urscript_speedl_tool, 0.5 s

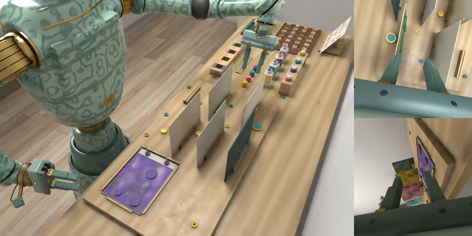R -331 730 501, 98 17 -10, -18 98 0, 40. L 243 589 870, -23 91 -36, -86 -1 51, 41. Base. Camera 813, -2 69 73, 100 3 0

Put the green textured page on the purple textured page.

speedl(in_tool([0.000, 0.000, 0.000, 0.00, 0.00, 0.00]), a=5) # right
rq_move(161) # right
speedl(in_tool([-0.113, -0.051, 0.015, 0.00, 0.00, 0.00]), a=5) # left
rq_move(161) # left
set_base([0.000, 0.000, 0.000])
